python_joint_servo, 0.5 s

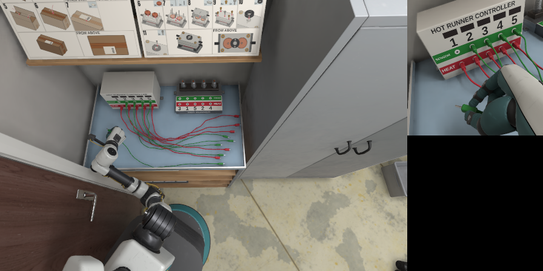R joints 22 6 108 -31 -87 99, 541 -363 1009, 72 1 -69, -5 -100 -6, 0, tips 15 37 124, 16 57 125, 7 44 65, -9 41 58, -21 40 53. Torso joints 354. Base. Camera -114 -293 2094, 20 -28 -94, -83 -56 -1
arm.servo_j([0.387, 0.098, 1.889, -0.549, -1.526, 1.736])
arm.gripper.move(0.000)
arm.move_thumb(0.015, 0.037, 0.124)
arm.move_index(0.016, 0.057, 0.125)
arm.move_middle(0.007, 0.044, 0.065)
arm.move_ring(-0.009, 0.041, 0.058)
arm.move_little(-0.021, 0.040, 0.053)
torso.move(0.354)
base.move(0.000, 0.000, 0.000)

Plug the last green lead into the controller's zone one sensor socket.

arm.servo_j([0.673, 0.167, 1.359, -0.729, -1.653, 2.205])
arm.move_thumb(0.019, 0.063, 0.112)
arm.move_index(0.021, 0.032, 0.113)
arm.move_middle(0.007, 0.045, 0.063)
arm.move_ring(-0.010, 0.042, 0.056)
arm.move_little(-0.021, 0.041, 0.051)
